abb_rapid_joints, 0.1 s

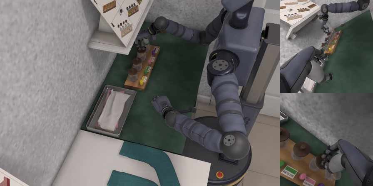R joints 23 13 -22 111 9 -88 22, 555 -135 125, 6 2 -100, 99 8 6, 7, tips 14 34 124, 23 54 125, 5 58 125, -11 43 55, -22 42 51. L joints 80 111 -116 138 128 -19 -74, 299 269 157, 21 -27 -94, -57 74 -35, 40, tips 15 -19 124, 21 -74 125, 4 -74 126, -13 -75 122, -28 -77 110. Torso joints 757. Base. Camera 67 1087 1372, 24 -57 -79, -94 -33 -5
T_ROB_R: MoveAbsJ [22.8,13.2,-22.1,111.0,8.6,-88.0,22.1], vmax, fine, tool0;
T_ROB_R: g_MoveTo 6.9;
T_ROB_R: Set_thumb [14.3,34.1,123.6];
T_ROB_R: Set_index [23.2,54.3,124.8];
T_ROB_R: Set_middle [5.4,57.8,124.5];
T_ROB_R: Set_ring [-10.5,43.3,55.5];
T_ROB_R: Set_little [-22.0,41.8,50.5];
T_ROB_L: MoveAbsJ [80.0,111.3,-116.3,138.0,128.4,-19.3,-74.3], vmax, fine, tool0;
T_ROB_L: g_MoveTo 40.1;
T_ROB_L: Set_thumb [14.7,-19.2,124.4];
T_ROB_L: Set_index [21.0,-74.3,125.1];
T_ROB_L: Set_middle [3.6,-74.4,125.5];
T_ROB_L: Set_ring [-12.6,-75.1,121.7];
T_ROB_L: Set_little [-27.5,-76.7,109.5];
Set_torso [757.0];
Set_base [0.0,0.0,0.0];

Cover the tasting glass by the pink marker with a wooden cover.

T_ROB_R: MoveAbsJ [22.5,13.2,-22.0,110.7,8.7,-87.4,22.1], vmax, fine, tool0;
T_ROB_R: g_MoveTo 0.0;
T_ROB_R: Set_thumb [15.2,47.4,119.5];
T_ROB_R: Set_index [21.7,47.7,122.1];
T_ROB_R: Set_middle [5.4,51.7,121.8];
T_ROB_R: Set_ring [-10.8,43.7,55.2];
T_ROB_R: Set_little [-21.2,40.9,51.2];
T_ROB_L: g_MoveTo 40.0;
T_ROB_L: Set_thumb [14.8,-19.8,124.4];
T_ROB_L: Set_middle [3.6,-74.5,125.5];
T_ROB_L: Set_little [-27.4,-76.4,109.5];
